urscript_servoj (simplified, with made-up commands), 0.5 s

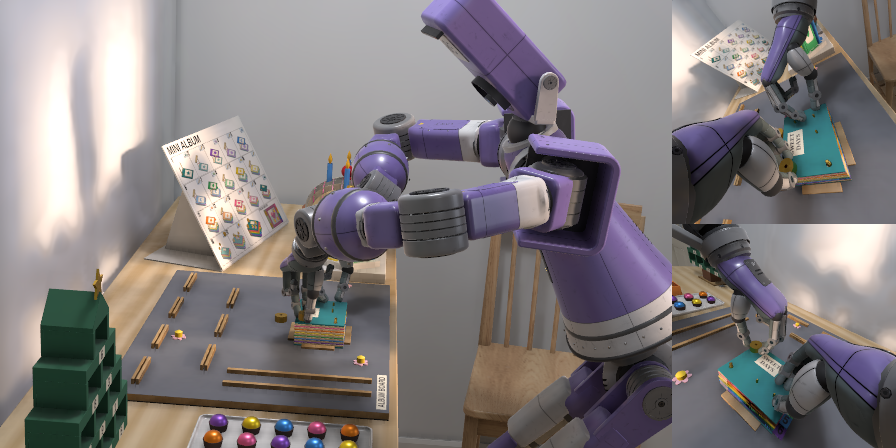R joints 112 41 -101 128 39 -56 92, 435 18 77, -10 33 -94, 95 31 1, 13, tips 15 33 124, 23 61 125, 6 61 125, -10 41 66. L joints 124 54 -109 112 96 -39 -16, 477 111 76, 0 2 -100, -37 93 2, 16, tips 16 -30 124, 23 -62 125, 6 -60 125, -10 -40 60. Torso joints 384. Base. Camera 365 1854 763, 4 -96 -28, -100 -5 6
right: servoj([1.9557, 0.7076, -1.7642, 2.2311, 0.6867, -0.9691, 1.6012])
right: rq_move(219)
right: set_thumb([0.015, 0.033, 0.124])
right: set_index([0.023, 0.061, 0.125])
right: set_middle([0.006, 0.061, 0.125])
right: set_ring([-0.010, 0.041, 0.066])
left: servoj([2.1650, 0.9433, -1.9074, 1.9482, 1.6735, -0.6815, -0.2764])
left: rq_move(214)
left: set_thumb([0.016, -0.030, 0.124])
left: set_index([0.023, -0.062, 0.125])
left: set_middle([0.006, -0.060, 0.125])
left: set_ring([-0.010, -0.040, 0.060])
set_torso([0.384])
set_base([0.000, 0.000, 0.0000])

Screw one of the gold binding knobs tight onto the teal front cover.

right: servoj([1.9560, 0.7070, -1.7650, 2.2311, 0.6892, -0.9701, 1.6009])
right: rq_move(216)
right: set_middle([0.005, 0.063, 0.126])
left: servoj([1.9579, 0.7026, -1.6015, 1.5023, 2.1171, -1.3570, -1.4821])
left: rq_move(253)
left: set_thumb([0.015, -0.042, 0.120])
left: set_index([0.022, -0.055, 0.123])
left: set_middle([0.006, -0.053, 0.122])
left: set_ring([-0.010, -0.041, 0.057])
set_torso([0.383])
set_base([0.000, 0.000, 0.0001])
